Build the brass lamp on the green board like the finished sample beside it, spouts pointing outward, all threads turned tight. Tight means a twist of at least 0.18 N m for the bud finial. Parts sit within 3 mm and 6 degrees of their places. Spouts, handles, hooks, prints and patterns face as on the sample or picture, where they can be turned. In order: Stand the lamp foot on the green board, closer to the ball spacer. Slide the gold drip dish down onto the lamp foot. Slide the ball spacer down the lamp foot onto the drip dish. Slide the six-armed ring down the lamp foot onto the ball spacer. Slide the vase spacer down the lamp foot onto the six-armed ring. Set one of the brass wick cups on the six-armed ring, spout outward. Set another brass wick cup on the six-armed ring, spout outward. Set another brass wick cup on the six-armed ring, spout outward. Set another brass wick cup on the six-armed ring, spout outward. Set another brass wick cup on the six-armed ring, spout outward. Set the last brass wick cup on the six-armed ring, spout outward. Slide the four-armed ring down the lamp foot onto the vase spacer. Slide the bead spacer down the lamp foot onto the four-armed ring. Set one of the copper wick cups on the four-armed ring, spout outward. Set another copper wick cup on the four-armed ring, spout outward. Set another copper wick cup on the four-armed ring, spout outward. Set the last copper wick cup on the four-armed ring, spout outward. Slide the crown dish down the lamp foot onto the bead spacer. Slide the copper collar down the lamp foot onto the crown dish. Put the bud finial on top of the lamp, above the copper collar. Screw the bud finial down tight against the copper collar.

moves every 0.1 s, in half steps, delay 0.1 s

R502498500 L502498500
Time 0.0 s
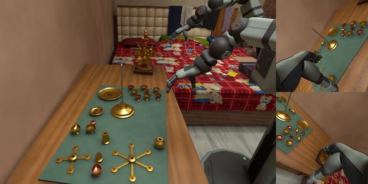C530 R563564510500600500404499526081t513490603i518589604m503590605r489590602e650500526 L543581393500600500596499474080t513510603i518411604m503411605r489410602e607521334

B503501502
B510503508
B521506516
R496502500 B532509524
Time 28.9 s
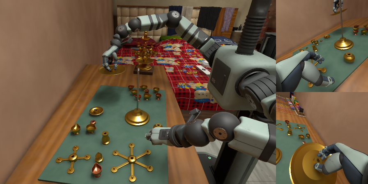C530 R467579455516595474413501451017t512523604i521554605m505553605r492536547e550527502 L523616364512587549597500476056t513495605i520426605m505426605r492466556e600567297

R516404450498496500500
R528420447
R538444445500498500500
R548468445t506523491
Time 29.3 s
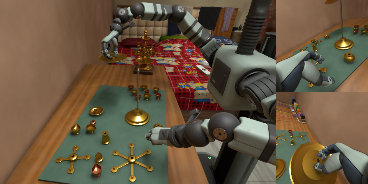C530 R472561444517595473414501449017t512523604i521554605m505553605r492536547e553520495 L523616363512587549597500476056t513495605i520426605m505426605r492466556e599567297

R548486454
R540496467
R526500485
R511502496
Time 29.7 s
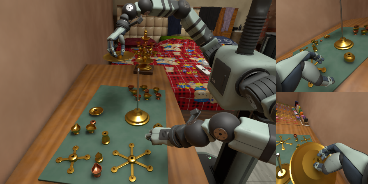C530 R480559434517595474414502449017t515524604i521555606m505553605r492536547e557517495 L523616363512587549597500476056t513495605i520426605m505426605r492466556e599567297

R504498501t502522492i497485495m500489495
hold
hold
hold
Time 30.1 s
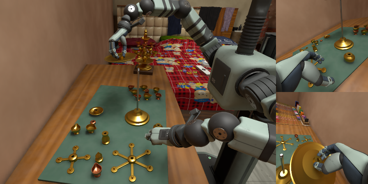C530 R481560434518595474414502449017t515524604i521554606m504553605r492536547e557517495 L523616363512587549597500476056t513495605i520426605m505426605r492466556e599567297

hold
R503496505
hold
hold
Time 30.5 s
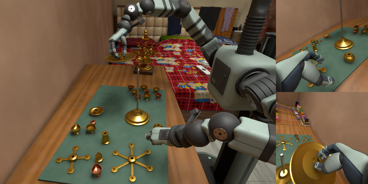C530 R481560434517595474414502449017t515524604i521554606m504553605r492536547e557517496 L523616363512587549597500476056t513495605i520426605m505426605r492466556e599567297

hold
Rt501522492
hold
hold
R511494496
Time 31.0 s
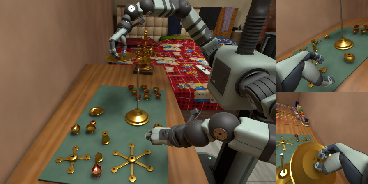C530 R481560434517595474414502449017t514524604i521554605m504553605r492536547e557517496 L523616363512587549597500476056t513495605i520426605m505426605r492466556e599567297

R524496487498500502500
R538496476499500504500e509496513
R551496467499500504500
R561496459499500504500
